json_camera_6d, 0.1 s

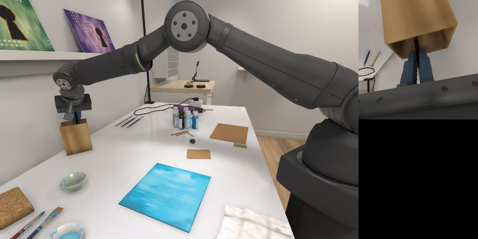R -428 -5 699, -36 58 73, -84 15 -53, 7. Camera 1116, -1 -94 -34
{"arm": {"position": [-0.428, -0.005, 0.699], "rotation": [0.417, 0.798, -0.435, -0.836, 0.148, -0.529], "gripper": 0.007}}

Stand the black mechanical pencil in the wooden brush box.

{"arm": {"position": [-0.428, 0.017, 0.707], "rotation": [0.417, 0.798, -0.435, -0.835, 0.148, -0.530], "gripper": 0.000}}
